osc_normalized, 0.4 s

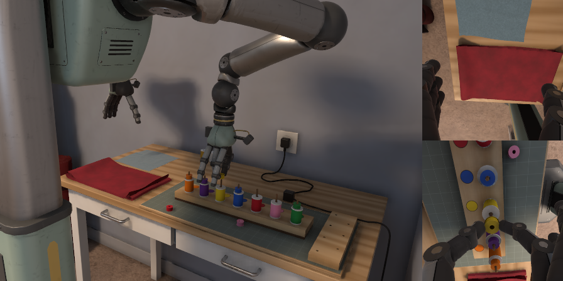R 396 -168 128, -4 -1 -100, -100 -2 4, 15, tips 0 -18 145, 23 83 143, 0 15 146, -23 83 143. L 480 319 213, 0 0 -100, 0 -100 0, 126, tips 0 76 145, 23 -74 147, 0 -74 147, -23 -74 147. Base. Camera -423 -632 501, 82 50 -28, 53 -85 3

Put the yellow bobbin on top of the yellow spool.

[0.003, -0.004, -0.066, 0.000, 0.000, 0.000, 0.99, 0.000, 0.000, 0.000, 0.000, 0.000, 0.000, 0.000, 0.000, 0.000, 0.000, 0.000, 0.000, 0.000, 0.000, 0.000, 0.000, 0.000, 0.000, -1.00, 0.000, 0.000, 0.000, 0.000, 0.000, 0.000, 0.000, 0.000, 0.000, 0.000, 0.000, 0.000, 0.000, 0.000, 0.000]
